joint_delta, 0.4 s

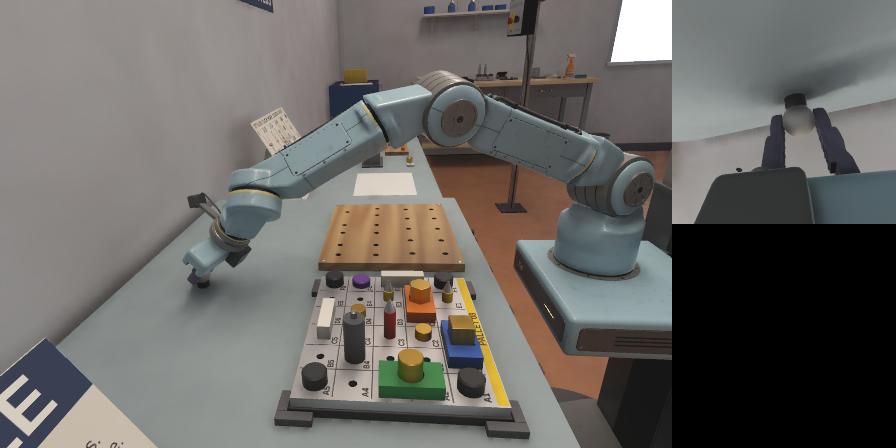R joints -25 61 -12 58 -34 37 -134, 814 198 11, 62 -17 -77, 27 96 0, 30. Torso joints 464. Base. Camera 489 820 359, 13 -92 -38, -99 -12 -5

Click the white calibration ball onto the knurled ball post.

R489466501526495511495490 B500500500
